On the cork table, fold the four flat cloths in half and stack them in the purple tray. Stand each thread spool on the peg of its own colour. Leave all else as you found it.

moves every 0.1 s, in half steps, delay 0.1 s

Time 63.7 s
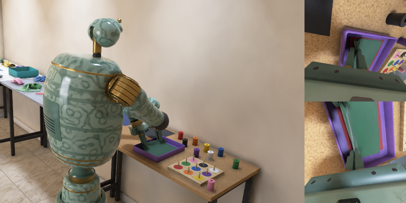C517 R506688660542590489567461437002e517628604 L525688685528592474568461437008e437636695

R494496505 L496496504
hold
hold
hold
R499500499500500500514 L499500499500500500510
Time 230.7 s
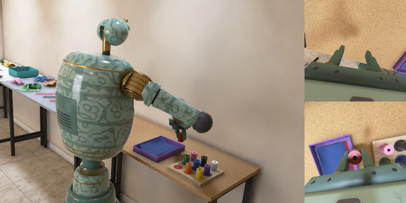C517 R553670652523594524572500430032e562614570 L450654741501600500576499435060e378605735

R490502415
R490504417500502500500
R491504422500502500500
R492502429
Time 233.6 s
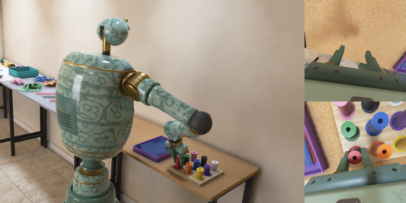C517 R548686611523595523570500428032e553603536 L450654741501600500576500435060e378605735

hold
hold
R499498499500500500515
hold
hold
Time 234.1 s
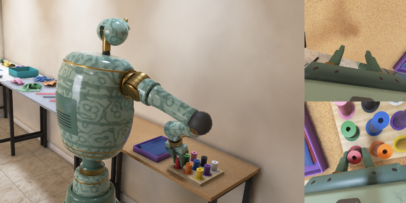C517 R548687611523595523570500428047e553603536 L450654741501600500576500435060e378605735

R500500500
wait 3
R500494500
R500488500499500501500
R499480499
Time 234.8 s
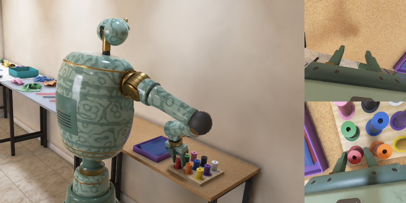C517 R548686611523595523570500428047e553603536 L450654741501600500576500435060e378605735

R499470499497502503500
R500458500493502507500
R501450504490500509505
R501448513488498511500
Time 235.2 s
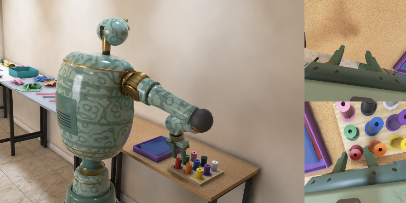C517 R548679611520596519569500428049e553600536 L450654741501600500576500435060e378605735

R502450523488500514504
R500456533489500512500
R495462539488500511504
R491466543490498509500
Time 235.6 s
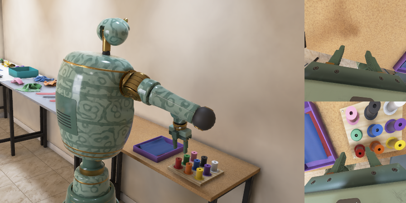C517 R548669616511599511570500428060e557600540 L450654741501600500576500435060e378605735

R488468549490498509505e528512567
R483470556491498508500
R481474563493498507506
R478478568493498507500
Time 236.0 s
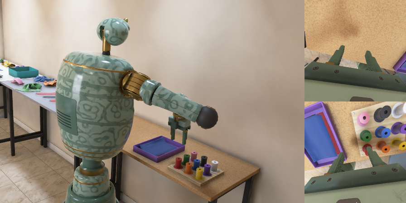C517 R545662627505600504571500429071e562603554 L450654741501600500576500435060e378605735

R475480571494498505505
R474484572496498504500
R475490568497496503503
R479494557
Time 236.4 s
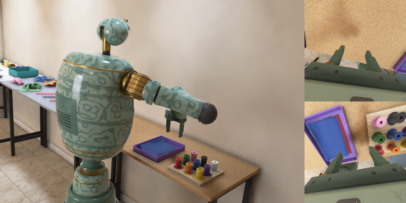C517 R540659642501600500572499431079e566605573 L450654741501600500576500435060e378605735

R482496546
R487498530
R492498518
R497500508
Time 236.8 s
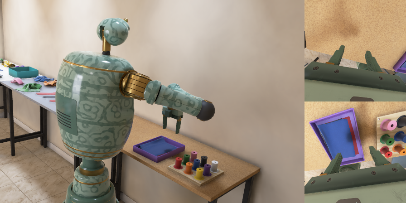C517 R537658651500600500573499431079e565605585 L450654741501600500576500435060e378605735

hold
R499500499501498501500
hold
R500498500500500500500
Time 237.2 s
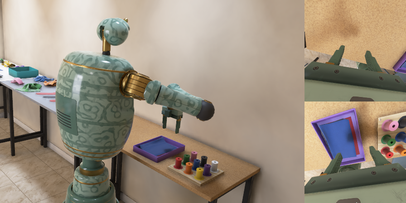C517 R537658652500600500573500432079e565605586 L450654741501600500576500435060e378605735

hold
hold
R498502504500500500495
R495504512
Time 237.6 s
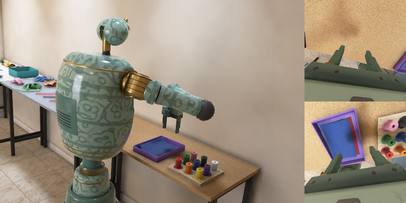C517 R537658652500600500573500432077e565605586 L450654741501600500576500435060e378605735

R490508525500500500495
R487512539
R485518552500498500495
R483524561
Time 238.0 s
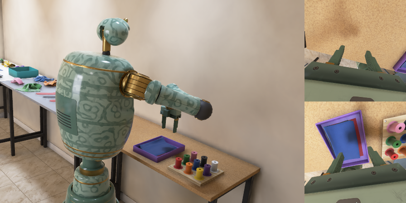C517 R535660659500600500573500432064e564607592 L450654741501600500576500435060e378605735

R482528564501500499495e473528559
R482530564501500499500
R485534567503500500495
R486538569
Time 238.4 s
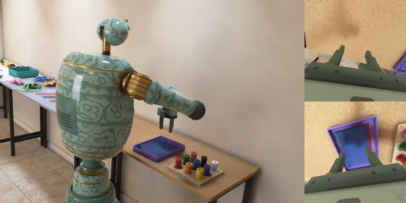C517 R532666670500600499573499432059e559612604 L450654741501600500576500435060e378605735

R487542560500500500495
R486544547
R489544529501500499495
R492542515
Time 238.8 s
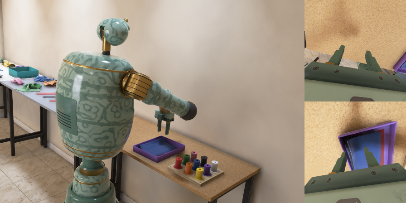C517 R529676684500600499573499432044e551617615 L450654741501600500576500435060e378605735

R494532505503500500495
R497522503
R499518501501498499495
R499518499
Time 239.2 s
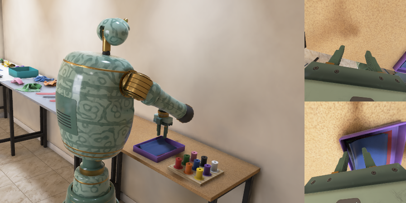C517 R528682685500600500573500432034e548621617 L450654741501600500576500435060e378605735

R499518499500500500495
R499520499
R500520500500500500495
R501518499
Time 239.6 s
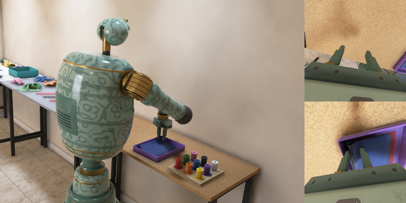C517 R528687685500600500574500432024e546623617 L450654741501600500576500435060e378605735

R500512500500500500495
R499510499
R499504499500500500495
hold
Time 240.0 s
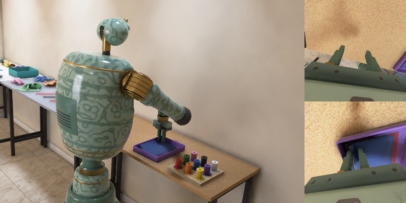C517 R528690685500600500574500432014e545624617 L450654741501600500576500435060e378605735

R501500499500500500496
R501500499
R500500500500500500497
hold
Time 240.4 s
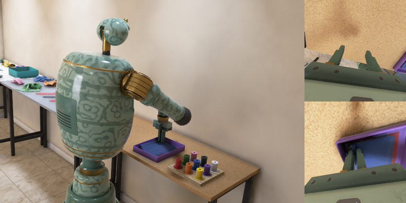C517 R528690685500600500574500432005e545624617 L450654741501600500576500435060e378605735

R500500500500500500497
hold
R500498500501500499505
R499492499
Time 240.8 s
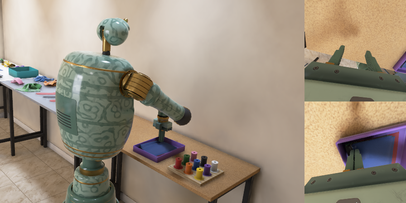C517 R528690685500600500574500432001e545624617 L450654741501600500576500435060e378605735

R499484499
R501470499
R500456497500500500506
R500442492
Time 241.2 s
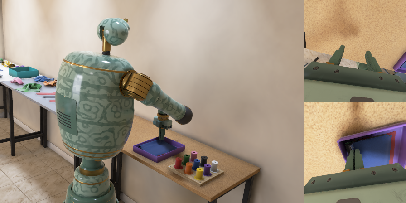C517 R528685685501600500574500432008e546623616 L450654741501600500576500435060e378605735

R501436483499500501512
R503436473
R503442465500500500517
R501446456
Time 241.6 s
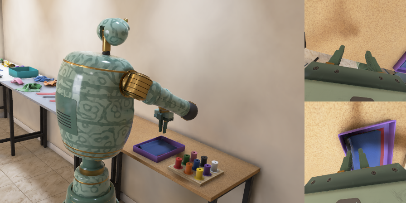C517 R528672681500600500574500432033e552616614 L450654741501600500576500435060e378605735

R500450446499502501523
R500452438e531476453
R499458431499500501526
R498464426
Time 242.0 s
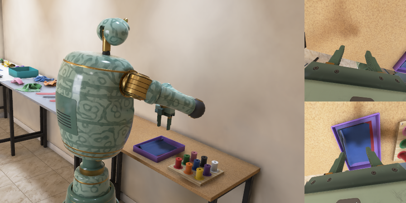C517 R528661670500600500573500432073e559610606 L450654741501600500576499435060e378605735

R498472426499500501517
R499482433
R499488445499502501506
R498492462
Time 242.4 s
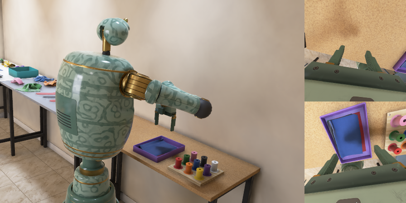C517 R528656655500600501573500432110e564606594 L450654741501600500576499435060e378605735

R498496477
hold
R499500496
hold
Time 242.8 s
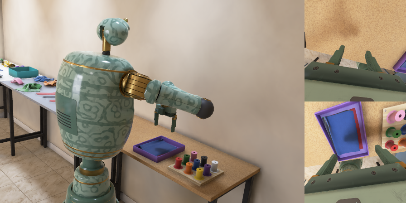C517 R528656651500600500573500431109e565604590 L450654741501600500576500435060e378605735

hold
hold
hold
hold
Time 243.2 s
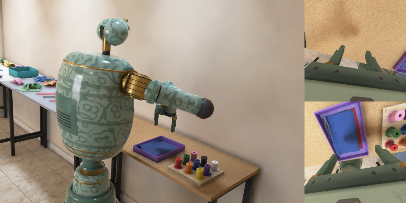C517 R528656651500600500573500431109e565604590 L450654741501600500576500435060e378605735

hold
hold
hold
hold
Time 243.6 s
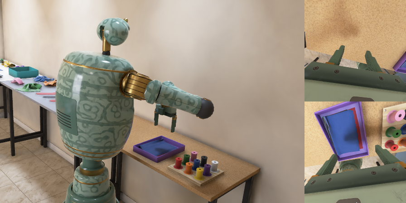C517 R528656651500600500573500431109e565604590 L450654741501600500576500435060e378605735

done
